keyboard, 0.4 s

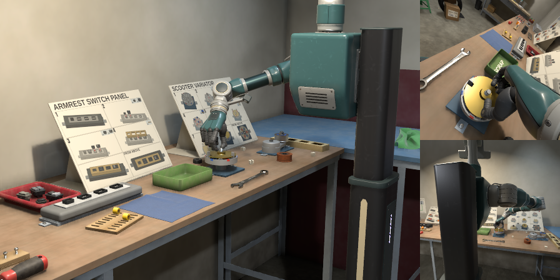R 35 445 1920, 11 99 -11, -43 -5 -90, 19, tips 17 23 106, 17 70 108, 6 43 74, -10 41 63, -22 40 57. Base. Camera 515, 0 21 98, 100 0 0

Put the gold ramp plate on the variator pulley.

> a6 r39 w10 i5 j4 x1 ring 0 0 1 little 1 -1 2
